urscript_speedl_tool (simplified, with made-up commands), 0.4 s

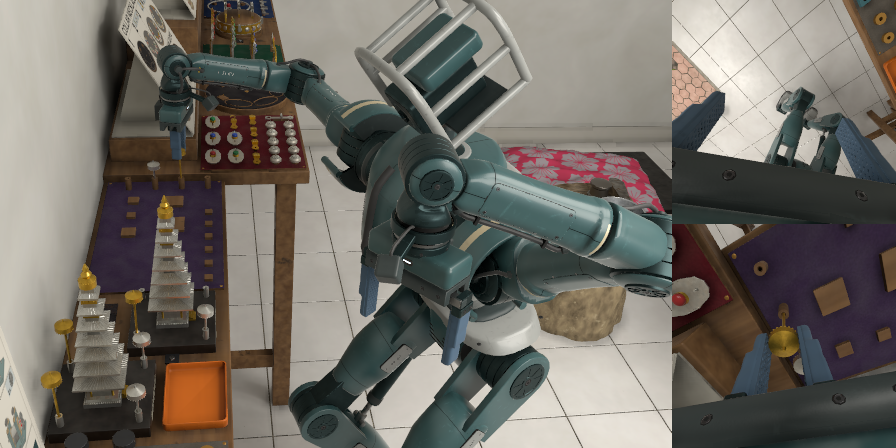R -308 824 1529, -1 100 0, -9 0 -100, 27. L 119 586 679, -1 100 -3, -74 2 67, 110. Base. Camera 923, 3 55 84, 100 -6 0

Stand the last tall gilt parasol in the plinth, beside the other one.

right: speedl(in_tool([0.000, 0.000, -0.024, 0.00, 0.00, 0.00]), a=5)
right: rq_move(254)
left: speedl(in_tool([0.000, 0.000, 0.000, 0.00, 0.00, 0.00]), a=5)
left: rq_move(0)
set_base([0.000, 0.000, 0.000])
